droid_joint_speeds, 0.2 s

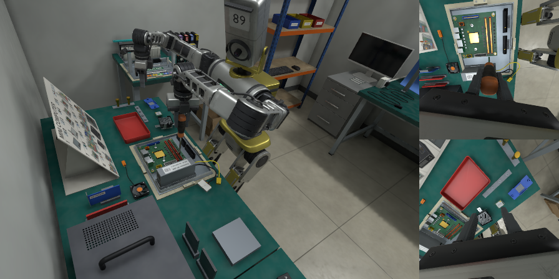R joints 97 77 -76 120 -78 108 74, 341 -331 219, 0 0 -100, -50 -87 0, 52. L joints 116 25 -93 114 115 -88 -20, 329 43 232, 0 0 -100, -95 30 0, 29. Torso joints 369. Base. Camera 677 675 777, -47 -60 -64, -84 52 13

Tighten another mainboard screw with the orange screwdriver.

[0.00, 0.00, 0.00, 0.00, 0.00, 0.00, 0.00, 0.53, 0.16, -0.06, -0.30, -0.28, 0.07, 0.14, 1.73, 0.83, 0.002, 0.000, 0.000, 0.00]
